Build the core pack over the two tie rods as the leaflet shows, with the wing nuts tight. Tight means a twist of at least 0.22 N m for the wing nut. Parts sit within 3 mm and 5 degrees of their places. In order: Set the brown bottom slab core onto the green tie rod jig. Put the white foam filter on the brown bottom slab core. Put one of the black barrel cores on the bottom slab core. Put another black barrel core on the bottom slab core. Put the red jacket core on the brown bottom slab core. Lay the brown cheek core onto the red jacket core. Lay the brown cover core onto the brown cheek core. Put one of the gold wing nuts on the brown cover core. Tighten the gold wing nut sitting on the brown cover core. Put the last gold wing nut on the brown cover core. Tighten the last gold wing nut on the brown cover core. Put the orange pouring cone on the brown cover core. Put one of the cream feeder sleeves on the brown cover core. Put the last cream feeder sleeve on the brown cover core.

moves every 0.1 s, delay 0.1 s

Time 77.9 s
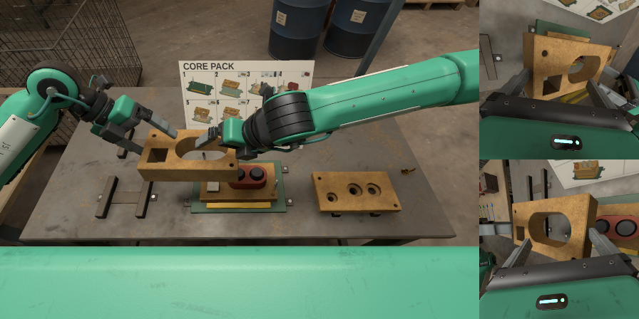C557 R492609326443577528582554519110e615552319 L454607329557582501582443502110e361603272 E500557

R528494497 L561495498
R526494497e538502466 L558495498
R522494497 L554495498
R512497497 L544499498
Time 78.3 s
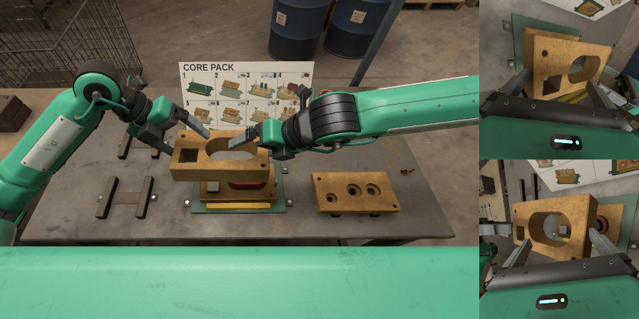C557 R511609326443577528582554519110e633550305 L473608329558582501582442501110e374610285 E500557

R501501496 L533502497
R491500496 L523501497
hold
hold
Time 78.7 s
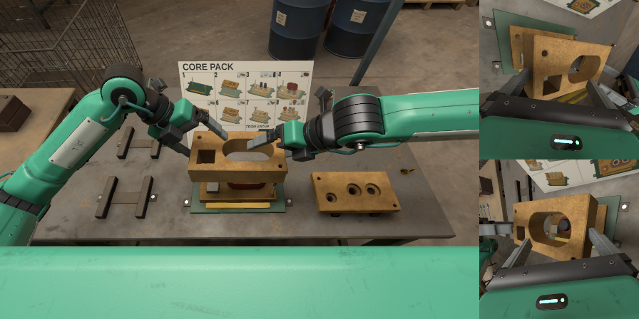C557 R519611327442577528582554519110e641550297 L481610329558582501582442501110e380612290 E500557

R484494496
hold
L516495497
R484497495504495508500 L515498496502499491500
